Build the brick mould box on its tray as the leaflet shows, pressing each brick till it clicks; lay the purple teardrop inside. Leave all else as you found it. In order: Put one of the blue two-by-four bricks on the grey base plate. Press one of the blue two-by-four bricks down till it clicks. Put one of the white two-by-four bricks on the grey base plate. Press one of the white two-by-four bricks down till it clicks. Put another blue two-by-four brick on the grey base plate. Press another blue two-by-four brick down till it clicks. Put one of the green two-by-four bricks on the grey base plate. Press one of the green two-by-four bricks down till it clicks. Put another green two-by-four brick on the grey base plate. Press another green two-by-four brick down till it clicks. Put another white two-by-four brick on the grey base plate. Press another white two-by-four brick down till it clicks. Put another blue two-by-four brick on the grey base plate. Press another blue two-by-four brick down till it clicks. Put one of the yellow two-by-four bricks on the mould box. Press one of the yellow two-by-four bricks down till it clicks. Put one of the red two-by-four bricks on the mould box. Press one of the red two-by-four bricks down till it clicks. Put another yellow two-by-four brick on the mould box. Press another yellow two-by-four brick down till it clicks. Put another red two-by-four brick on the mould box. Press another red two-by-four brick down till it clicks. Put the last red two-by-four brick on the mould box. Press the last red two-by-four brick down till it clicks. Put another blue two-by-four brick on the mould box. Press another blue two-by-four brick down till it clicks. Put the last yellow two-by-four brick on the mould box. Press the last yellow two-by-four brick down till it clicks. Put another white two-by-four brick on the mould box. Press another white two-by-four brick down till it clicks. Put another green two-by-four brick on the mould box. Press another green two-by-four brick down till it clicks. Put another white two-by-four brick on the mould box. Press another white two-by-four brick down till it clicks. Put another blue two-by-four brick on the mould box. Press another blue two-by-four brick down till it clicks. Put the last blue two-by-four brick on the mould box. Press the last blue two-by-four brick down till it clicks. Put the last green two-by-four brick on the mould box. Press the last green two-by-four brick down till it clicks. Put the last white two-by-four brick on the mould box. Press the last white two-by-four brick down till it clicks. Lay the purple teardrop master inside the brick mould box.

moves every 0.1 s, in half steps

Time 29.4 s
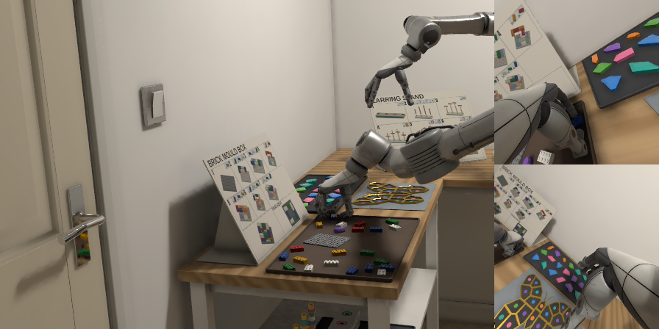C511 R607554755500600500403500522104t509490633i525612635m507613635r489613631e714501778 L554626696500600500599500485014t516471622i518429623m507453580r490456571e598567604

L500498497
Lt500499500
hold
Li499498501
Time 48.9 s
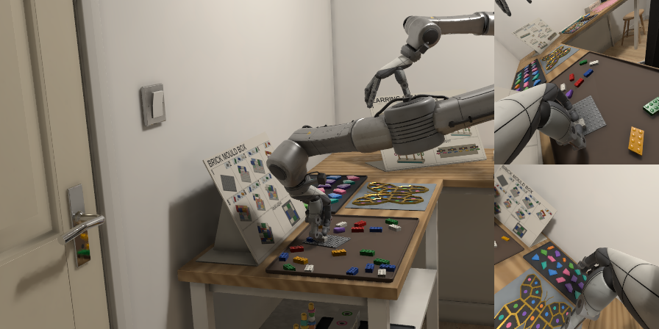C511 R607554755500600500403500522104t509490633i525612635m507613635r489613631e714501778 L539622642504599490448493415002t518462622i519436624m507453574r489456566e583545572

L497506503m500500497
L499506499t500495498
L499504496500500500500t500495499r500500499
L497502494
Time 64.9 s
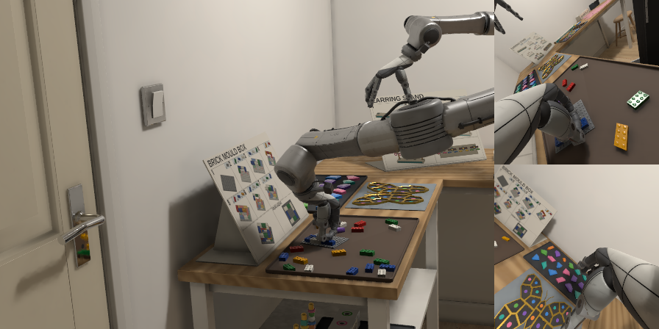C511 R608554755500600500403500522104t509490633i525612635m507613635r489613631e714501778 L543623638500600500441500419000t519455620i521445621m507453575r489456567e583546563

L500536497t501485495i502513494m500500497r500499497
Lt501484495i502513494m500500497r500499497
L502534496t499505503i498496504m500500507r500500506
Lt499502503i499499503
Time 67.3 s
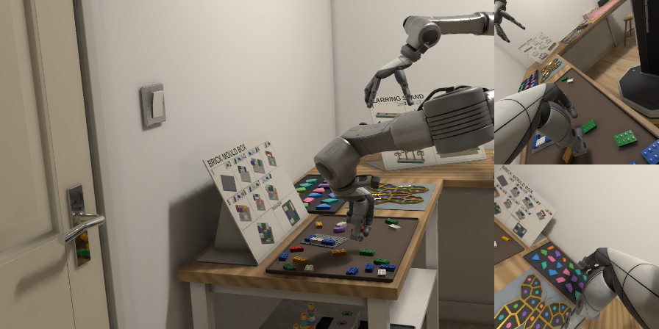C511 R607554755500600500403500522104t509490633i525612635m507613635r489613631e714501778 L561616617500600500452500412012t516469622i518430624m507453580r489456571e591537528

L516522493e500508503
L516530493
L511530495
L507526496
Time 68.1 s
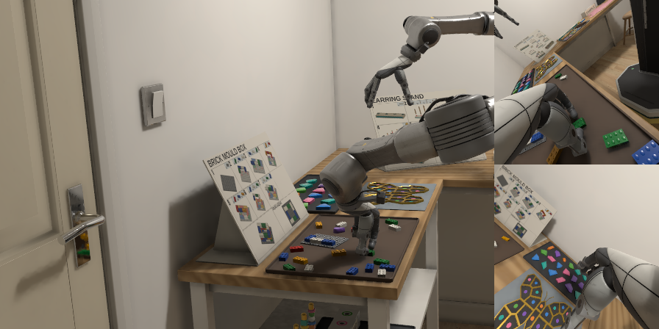C511 R607554755500600500403500522104t509490633i525612635m507613635r489613631e714500778 L564625617500600500452500412012t516469622i518430624m507453580r489456571e592541528

hold
hold
Lt501496500i501504500
Lt501495500i501505500
Lt501495500i501505500
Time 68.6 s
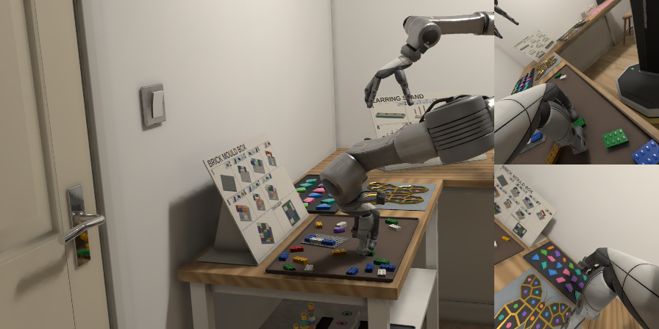C511 R607554755500600500403500522104t509490633i525612635m507613635r489613631e714500778 L564625617500600500452500412006t517465622i519434624m507453580r489456571e592541528

Lt500499500i500501500
Lt500496499i500504499m500500498r500500498
Lt500498500i500502500m500501500r500501500
Li500502499
Lt500496499i500503499m500500498r500500499
L503496497m500500496r500500497
L503490497i500504499
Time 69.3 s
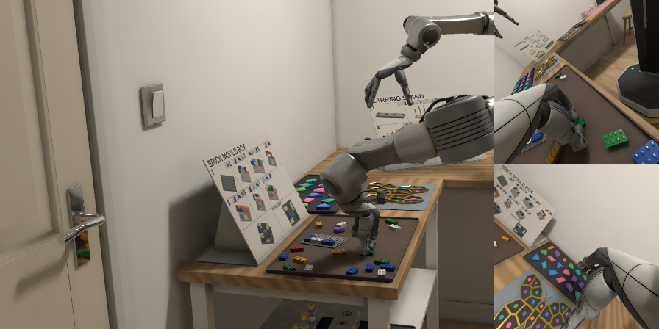C511 R607554755500600500403500522104t509490633i525612635m507613635r489613631e714501778 L564625616500600500452500412002t517463622i519437623m507453577r489457569e592541528

L501482499t500496499m500500497r500500497
L501472499t500496499m500500497r500500497
L500466500500492500500i501504498m500500497
L497466506499476499500m500499497r500499498
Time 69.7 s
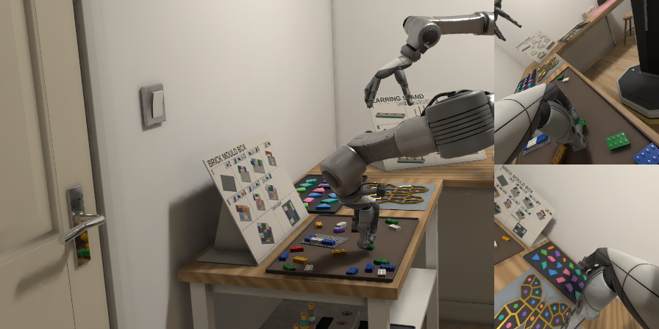C511 R607554755500600500403500522104t509490633i525612635m507613635r489613631e714500778 L564620617500600500454500411001t518462623i519437624m507453574r489457566e592538526

L491466514500460497500e502470487
L487466524503448497500i500503499
L482470531503444497500r500499499
L481476535501442499500m500500501
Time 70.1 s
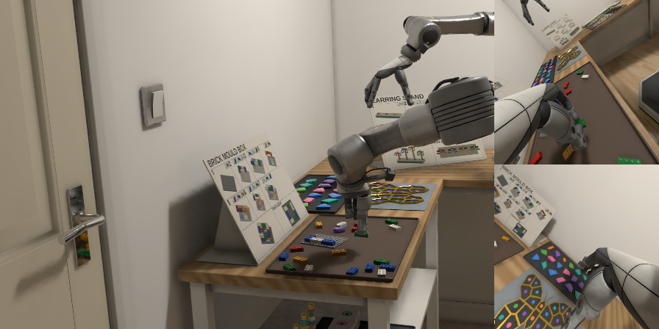C511 R607554755500600500403500522104t509490633i525612635m507613635r489613631e714501778 L561613621502600501486501401002t518462623i519437624m507452572r489455565e593532524

L479484539501440499500
L478490543504440499500t500497499r500500501
L478498543504442499500m500500501
L478504541504442499500t500498499i500502499m500500502r500501502
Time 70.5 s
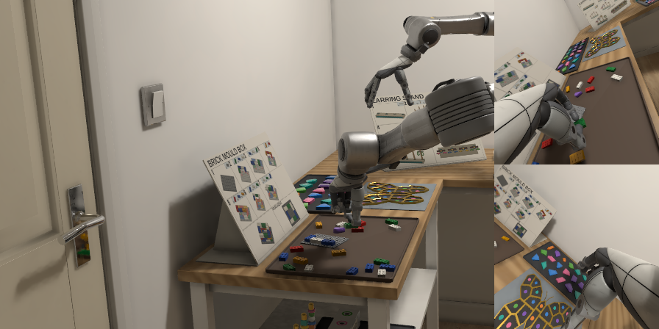C511 R607554755500600500403500522104t509490633i525612635m507613635r489613631e714501778 L557611630504600503528502404002t518462623i519436624m507452573r489455565e592535526

L478512541506440500500t500498499
L478518541504440502500t500498499m500500502r500501502
L481524535504442502500i501503499
L482530531504444502500t500497499i501504498
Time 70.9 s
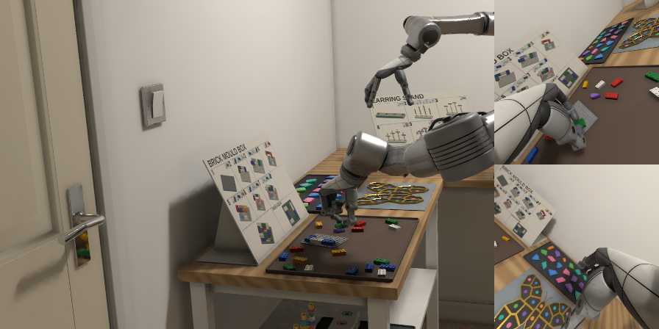C511 R607554755500600500403500522104t509490633i525612635m507613635r489613631e714501778 L552614639503600507564503423002t518462622i519436624m507452575r489456567e593552532

L488532522503450503500t500496499m500500499r500499499
L493528513501462501500t500496499m500500498r500499498
L497518506501476501500
L499508501500488503500r500500498
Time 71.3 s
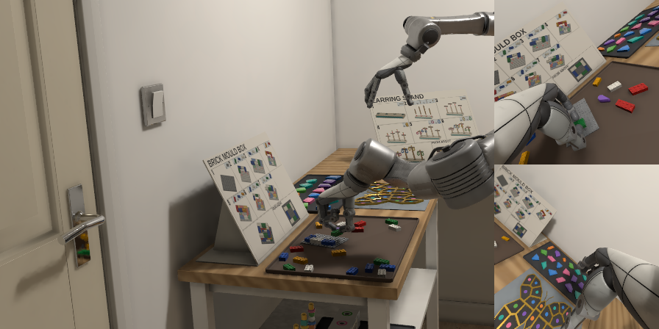C511 R607554755500600500403500522104t509490633i525612635m507613635r489613631e714501778 L550619643501600509583505444002t518462623i519437624m507452573r489455565e596564538

hold
Lt500496499
Lr500500501
Lt500497499i500503499
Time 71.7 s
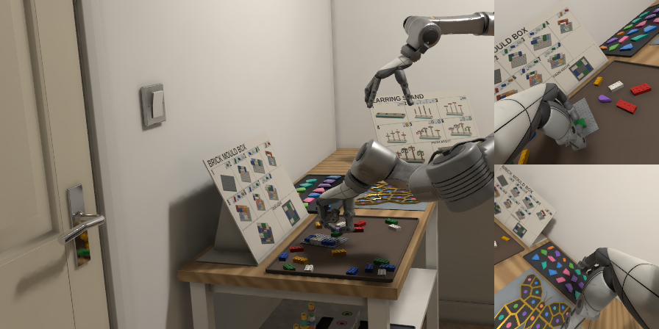C511 R607554755500600500403500522104t509490633i525612635m507613635r489613631e714501778 L550620643499600509584505445002t518462623i519437624m507452573r489455564e596565538

Lm500500501
Lt500497499i500502499r500500501
Lt500498499m500500502r500500501
L499500499499498496500t500498499r500501502
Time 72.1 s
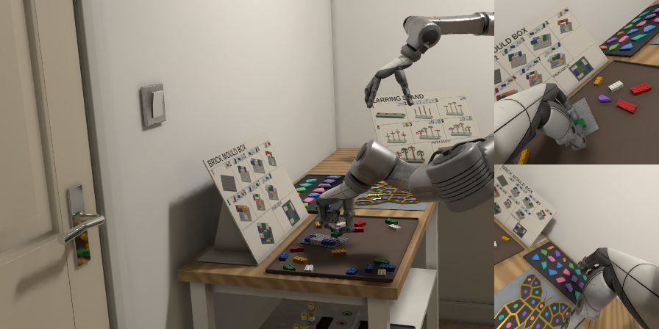C511 R607554755500600500403500522104t509490633i525612635m507613635r489613631e714501778 L550620643499600509584505445002t518462623i519437624m507453574r489455566e596565539

L496500501495496489500m499500502
L494504503495496486500t500497499
L496508501493498487500t500496499i501504499
L496510496495498491500m500500498r500499499
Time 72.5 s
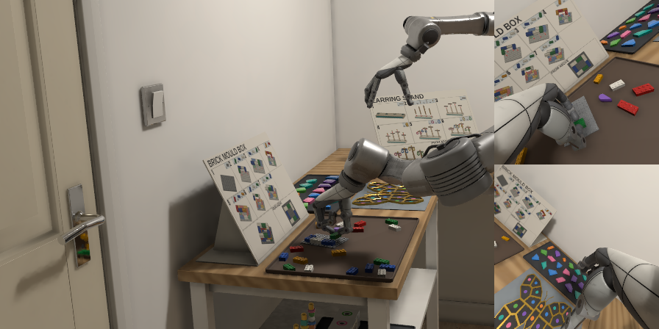C511 R607554755500600500403500522104t509490633i525612635m507613635r489613631e714501778 L549621643508600505585496447001t518462623i519436624m506453576r489456567e594563542

L496506493r500499498
L497508491
L499508493t500497499i500503499
L500506494t500498499i500502499m500500501r500500501
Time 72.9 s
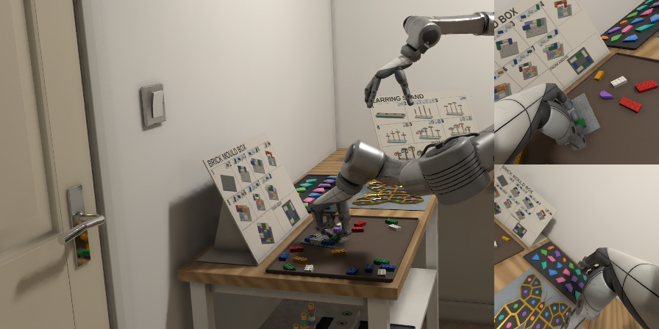C511 R607554755500600500403500522104t509490633i525612635m507613635r489613631e714501778 L548623642509600504585494448001t517462623i519437624m507453574r489455565e593563542

L503504494
L506502492501500501500m500500502r500501502
L509502489503500506500m500500502r500501502
L507502490504500507500t500496499i500503499
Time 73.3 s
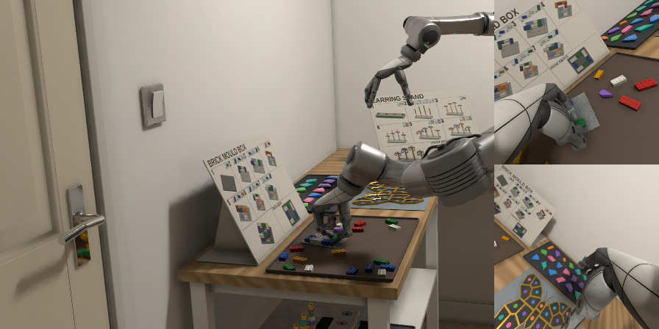C511 R607554755500600500403500522104t509490633i525612635m507613635r489613631e714501778 L548623641508600504585496448002t518462622i519437624m507453575r489456567e594563541

Lm500500499r500500499
Lt500496499i500504499m500500498r500499498
hold
Lt500497499r500499498
Lt500497499r500500499
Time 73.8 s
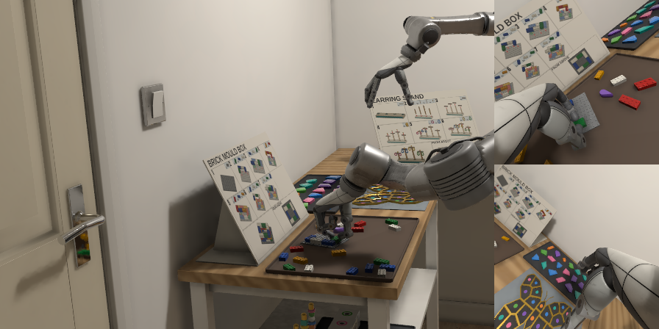C511 R607554755500600500403500522104t509490633i525612635m507613635r489613631e714501778 L549623641506600506585498448001t518462623i519436624m507453574r489455565e595564540

Li501503499
Lt500498499m500500501r500501501
Lt500498499i500502499r500501502
Lt500499500i500501500r500500501
L503500497t500500501i499500500m500500499r500499499
L504498496t500501500i500499500
hold
L500494494497506503500t500502500i500499500
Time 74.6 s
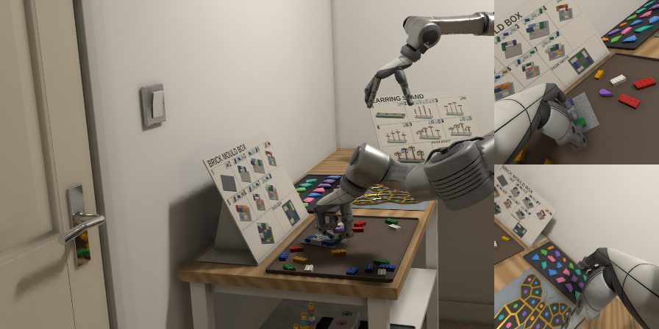C511 R607554755500600500403500522104t509490633i525612635m507613635r489613631e714501778 L549623641506600506585498448002t517462623i519435624m507453574r489455565e595564540

L494488494491514511500t500502500i500498500
L494486494490516512500t499504500i499497500m500500501
Lm500500502r500501503e490482504
Lt500502500m500500505r500501504
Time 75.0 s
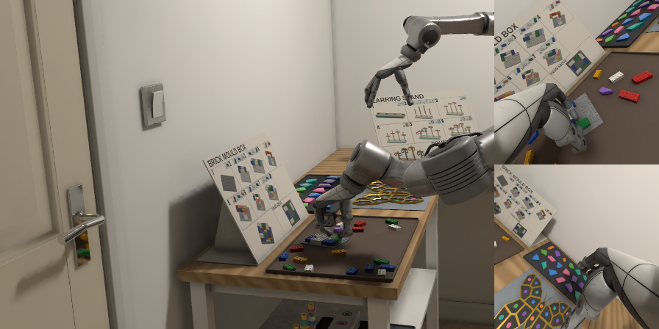C511 R607554755500600500403500522104t509490633i525612635m507613635r489613631e714501778 L548622640500600500580500441007t517466623i518432624m507453575r489455566e594561539

Lm500500502r500501505
Lm500500502
Lt501496500i501504500m500500503r500500502
Lt501494500i501506500
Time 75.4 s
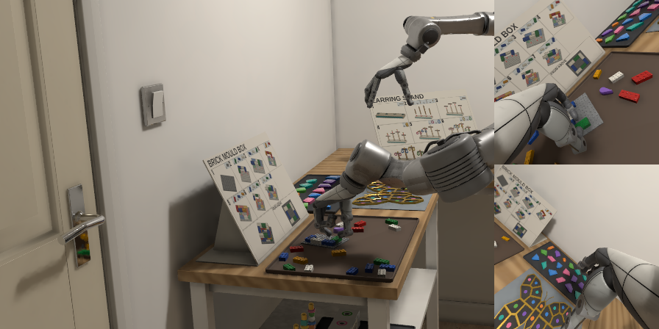C511 R607554755500600500403500522104t509490633i525612635m507613635r489613631e714501778 L548622640500600500581500441008t517466623i518432624m507453577r489456571e594561539

hold
Lt501494500i500506500
Lt501494500i500506500
Lt501494500i501506500
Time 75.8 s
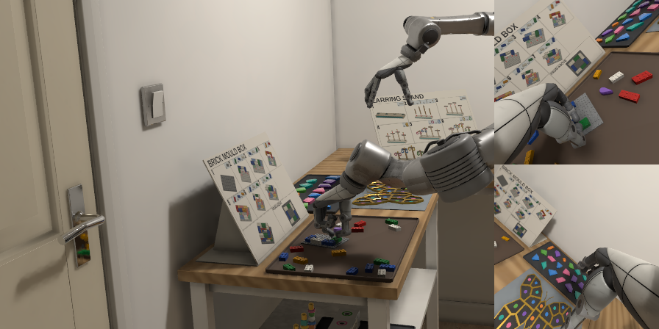C511 R607554755500600500403500522104t509490633i525612635m507613635r489613631e714501778 L548622640500600500581500441000t518459623i519439624m507453580r489456571e594561540

Lt500498499i500502499
Lt501493497i502508496m500500499r500500499
Lt502485493i503515491m500500497r500500497
Lt502482492i503517490m500500496
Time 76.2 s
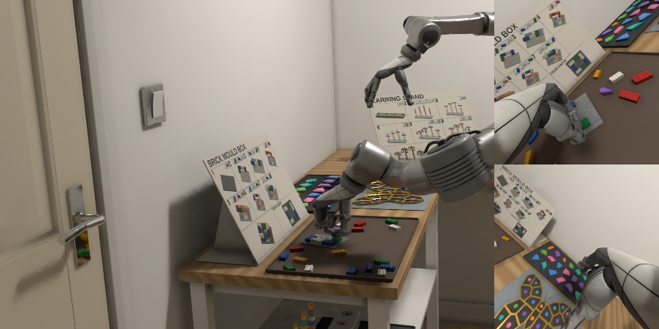C511 R607554755500600500403500522104t509490633i525612635m507613635r489613631e714501778 L548622640500600500581500441000t519454622i520444623m507453578r489456569e594561540

L501502499t501489496i502510495m500500496r500500497
L501512499t501497499i501504498m500500497r500500497
L503522497t500500499i499501499m500500497r500500497
L502526496t500500499m500500497r500499497
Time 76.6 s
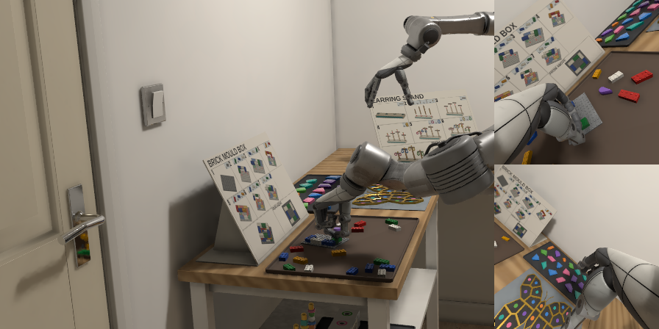C511 R607554755500600500403500522104t509490633i525612635m507613635r489613631e714501778 L548623640500600501580501441000t519455621i520444622m507453574r489456565e594562540

L503532494t501495499i500504499m500499498
L502536493t503486495i502512494
L502538493t505477491i504519489m500499498r500499499
Lm500500497r500499498
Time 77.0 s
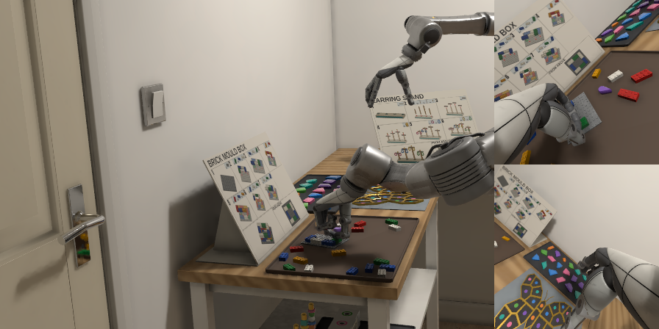C511 R608554755500600500403500522104t509490633i525612635m507613635r489613631e713501778 L548624640499600501580501441000t519455619i521446620m507452571r489455564e594563540

Lm500500497r500499497
Lm500499497
Lt503477491i504518490r500499498
L503522494t502479493i503515492m500499500r500499500
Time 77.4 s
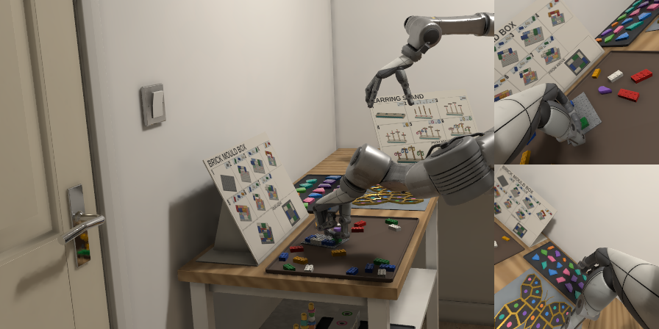C511 R607554755500600500403500522104t509490633i525612635m507613635r489613631e713502778 L548624640500600501580501441000t519456619i520446620m507451568r489454561e594563540

L503502494t500492499i501503499m500501505r500501504
L503486494t498508502i498490503m500504507r500501506
L502476496t498513502i498485503m499501510r500503508
L496462487499492501500r500502507
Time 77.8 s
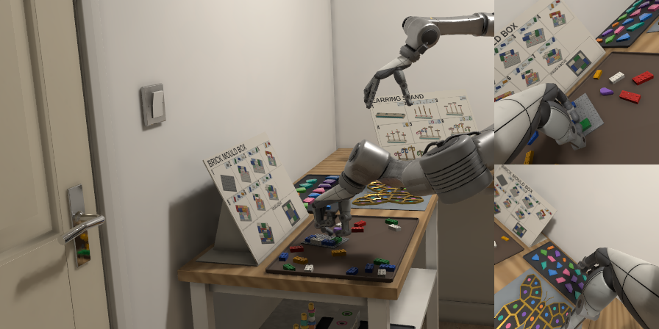C511 R606554755500600500403500522104t509490633i525612635m507613635r489613631e714501778 L547621640500600500581500441004t517464622i519434623m507454577r489456568e594561540

L487452469499478501500i499493501m500500502
L470454448500462500500m500500502
L454462428500452500500t500501500e503482477
L445476414500448500500t500501500e503484477
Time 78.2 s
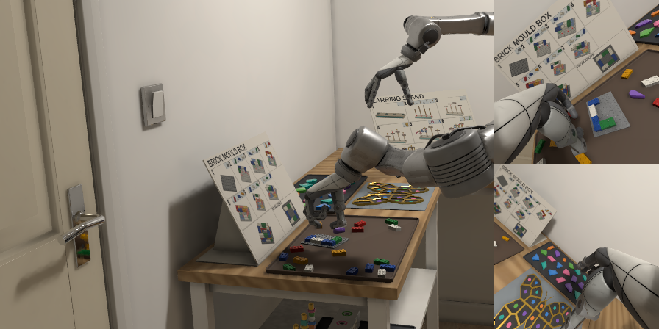C511 R607554755500600500403500522104t509490633i525612635m507613635r489613631e714501778 L540612629500600500594500466010t517468622i518430624m507453580r489457571e594558536

L441484409500446500500e505490479
L441494407500444500500e506500486
L441500407499444501500e504502493
L444508410499446501500
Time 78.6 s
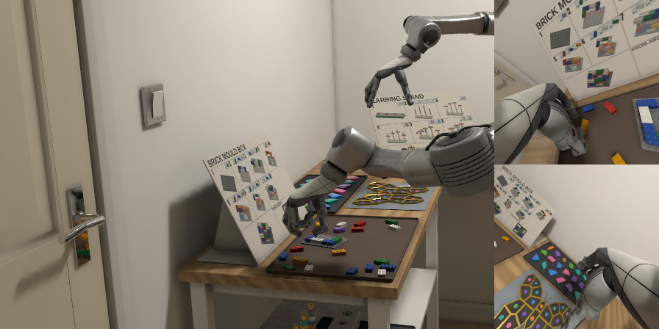C511 R607554755500600500403500522104t509490633i525612635m507613635r489613631e714501778 L527612610500600501600500505011t517468622i518430624m507453580r489457571e595556531

L447516415499450501500
L454520428499456501500
L467522445499464501500
L481518466499478501500
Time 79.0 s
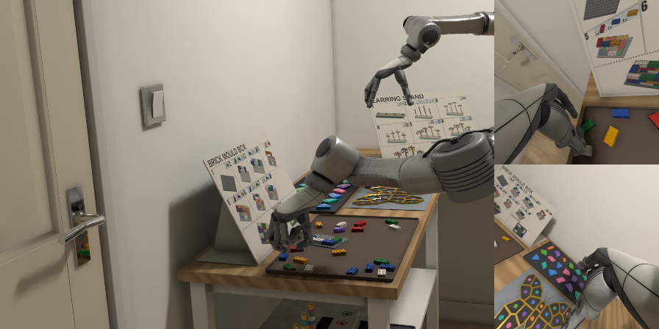C511 R607554755500600500403500522104t509490633i525612635m507613635r489613631e714501778 L519616597500600500594500533011t517468622i518430624m507453580r489457571e596559532

L493510484500490500500
hold
hold
hold
hold
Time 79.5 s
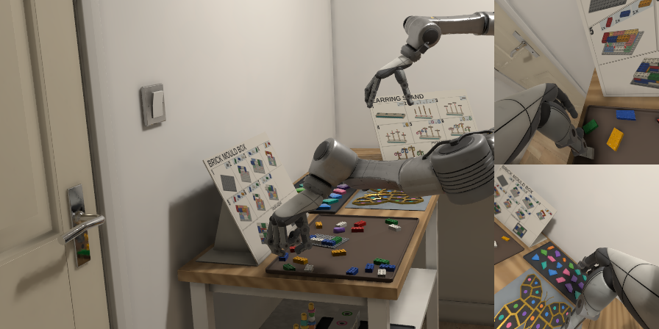C511 R607554755500600500403500522104t509490633i525612635m507613635r489613631e714501778 L518616596500600500594500535011t517468622i518430624m507453580r489457571e596560533

L498510507499496501500
L495520513499494501500
L497528514e494512528
L497530508500498500500e497510520
